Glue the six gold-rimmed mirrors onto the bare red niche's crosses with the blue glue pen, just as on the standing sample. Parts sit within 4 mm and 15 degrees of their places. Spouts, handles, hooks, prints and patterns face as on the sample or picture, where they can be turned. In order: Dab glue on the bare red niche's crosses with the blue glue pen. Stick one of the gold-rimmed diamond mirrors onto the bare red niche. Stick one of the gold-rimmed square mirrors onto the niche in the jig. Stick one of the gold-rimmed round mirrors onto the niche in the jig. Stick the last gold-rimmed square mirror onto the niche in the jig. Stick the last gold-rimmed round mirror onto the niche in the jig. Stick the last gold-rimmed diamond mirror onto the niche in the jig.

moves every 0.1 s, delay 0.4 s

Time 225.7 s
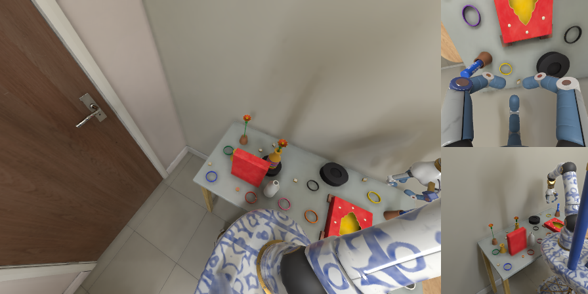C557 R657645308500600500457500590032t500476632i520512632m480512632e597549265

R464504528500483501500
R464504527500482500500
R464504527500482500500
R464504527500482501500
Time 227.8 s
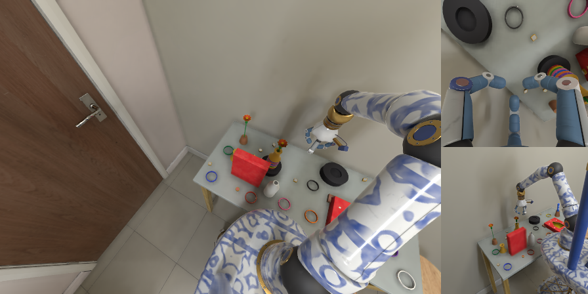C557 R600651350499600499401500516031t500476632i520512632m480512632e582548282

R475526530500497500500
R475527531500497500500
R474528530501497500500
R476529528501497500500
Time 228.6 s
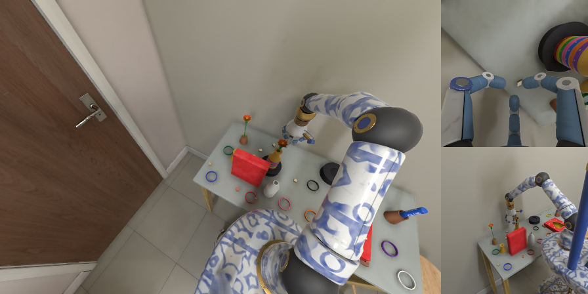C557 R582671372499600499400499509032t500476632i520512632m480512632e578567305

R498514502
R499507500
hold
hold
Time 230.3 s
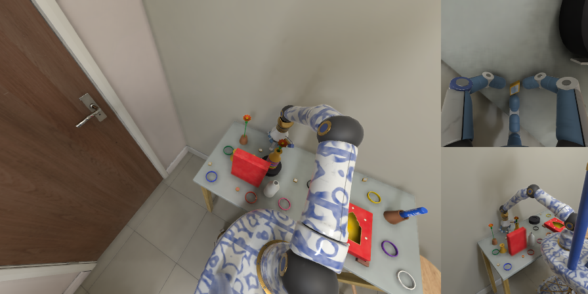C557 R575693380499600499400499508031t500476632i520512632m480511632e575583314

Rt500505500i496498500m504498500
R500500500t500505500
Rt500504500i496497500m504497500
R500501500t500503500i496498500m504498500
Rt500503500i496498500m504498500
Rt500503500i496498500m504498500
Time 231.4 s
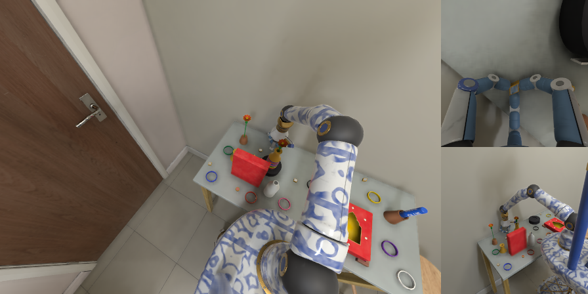C557 R575693380499600499400499508017t500483633i514508633m486508633e575583314

R501485498500501500500i497498499
R506478493500503500500
R512475488500506500500
R519478478500511500500
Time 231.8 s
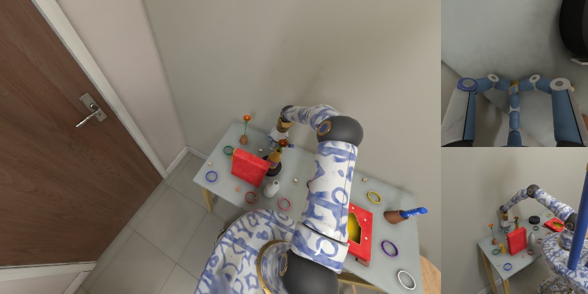C557 R575691380499600499400499508015t500483632i512508632m487508632e575582314

R525484469499516500500
R526488465499518501500t500503498i499497499m502497499
R524491463499518501500
R521493461499518500500
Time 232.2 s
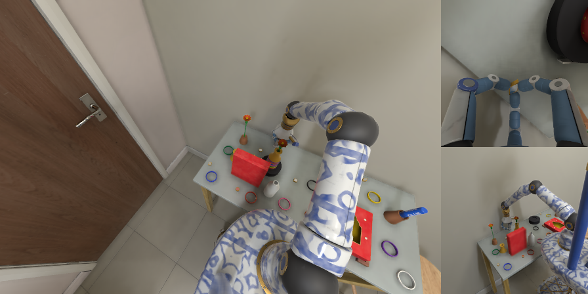C557 R580683374499600500402499518015t500483633i512508632m487508632e578572308

R518494461499518500500
R515495460499518500500
R513496460499518500500
R511496460499518500500
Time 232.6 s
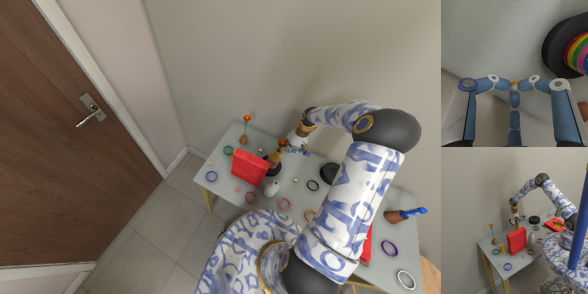C557 R591679358499600500410499544015t500483632i512508632m487508632e581562298

R510496459499518500500
R510497459499518500500
R509497460499518500500
R509497460499518500500
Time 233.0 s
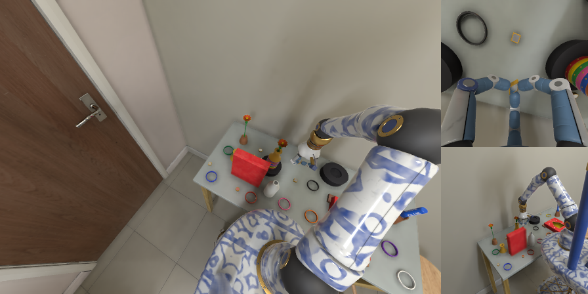C557 R597677341499600500426499567015t500483632i512507632m487508632e582553289

R509497459500519501500
R509497459500518501500
R509497459499518500500
R509497459498518500500
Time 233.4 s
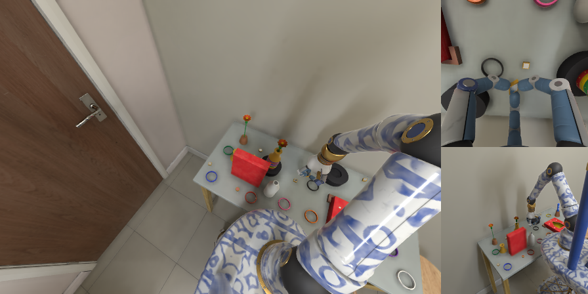C557 R601675323499600499448500585015t500483632i512507632m487508632e581546280

R508497460499518500500
R509498459499518500500
R509498459499518501500
R510498460499518501500
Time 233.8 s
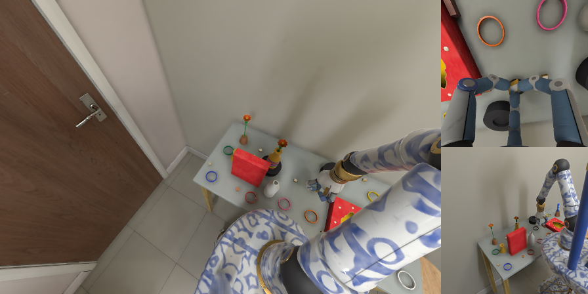C557 R605674305498600499473500596015t500483632i512507632m487508632e580541271

R510498460499518500500
R510499460499518500500
R511500460499518500500
R514500462499518499500
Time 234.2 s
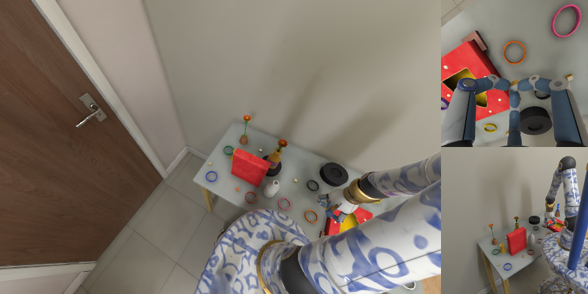C557 R610673284497600500505500600015t500483632i512507632m487508632e580538263

R516502465499518499500
R520505471500516499500
R522507478500514499500
R515510487499509499500
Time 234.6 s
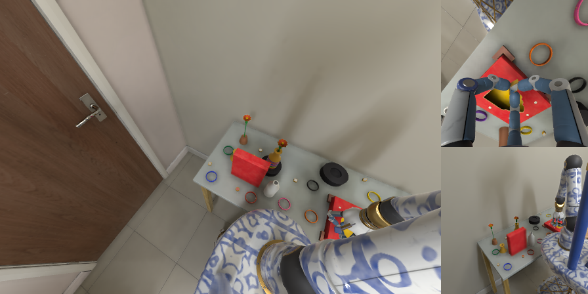C557 R616673267498600500532501595015t500483632i512507632m487508632e581537256

R507511495499504499500
R502507499
hold
hold
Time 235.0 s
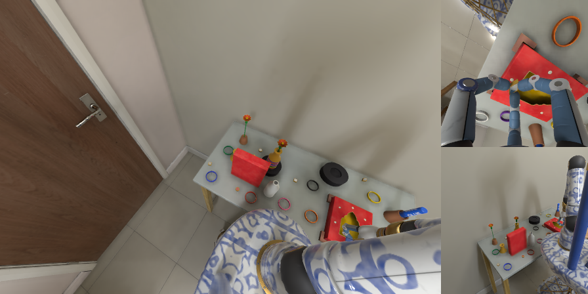C557 R623676259499600500548501588015t500483632i512507632m487508632e588540253

hold
hold
R502506501500502500500
R503511502500504500500
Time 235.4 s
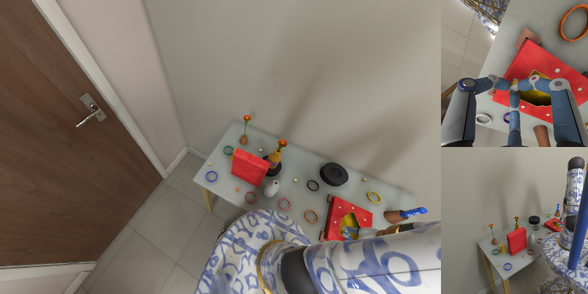C557 R623678259499600500549501587015t500483632i512507632m487508632e590541253

R503511502
R501508501
R500505500
R500503500
Ri499497499m500497499
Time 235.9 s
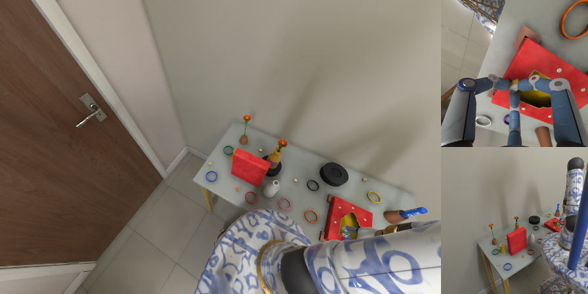C557 R624681260499600500552501586015t500483632i512507632m487508632e593543255

hold
hold
Rt500501499i500499499m500499499
Rt500501500i499500500m501500500
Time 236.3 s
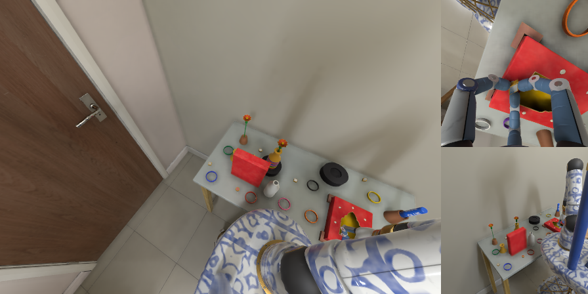C557 R624683260499600500552501585015t500483632i512507632m487507632e594544255

Rt500499500i501501500m499501500
Rt500498500i502501500
Rt500497500i503501500m498501500
Rt500497500i503501500m497501500
Rt500494500i505503500m494503500
Rt500494500i505503500
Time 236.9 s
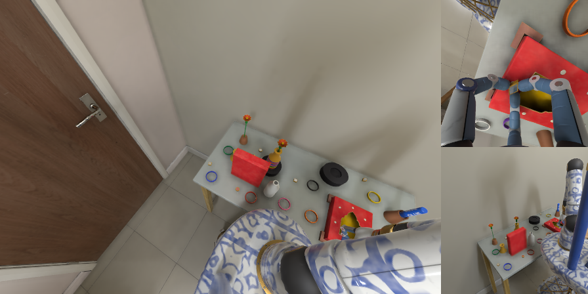C557 R624683260499600500552501585017t500482632i513508632m487508632e594544255

Rt500496500
Rt500500501i502501501m498501501
R500496500
R500489500t500502500
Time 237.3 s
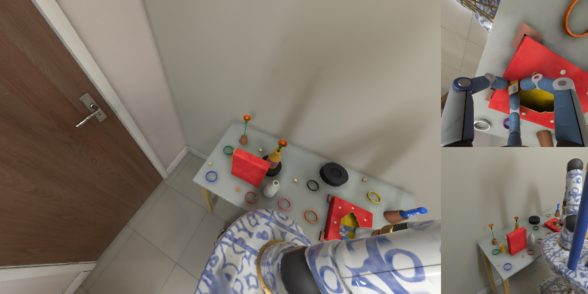C557 R624683260499600500552501585030t500475632i519511632m481511632e595544255

R498479502
R496469507
R493466515
R488472526
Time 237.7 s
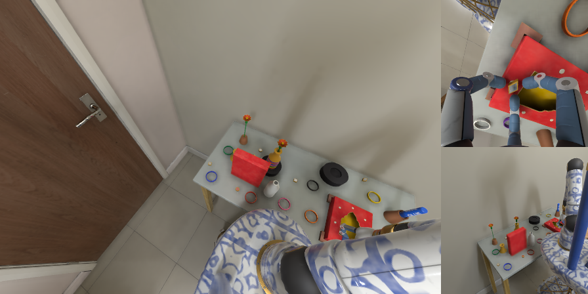C557 R624681260499600500552501585031t500476633i520512633m480512633e592543255

R484481536500499500500
R480490544
R479498547501499501500
R478504549501499501500
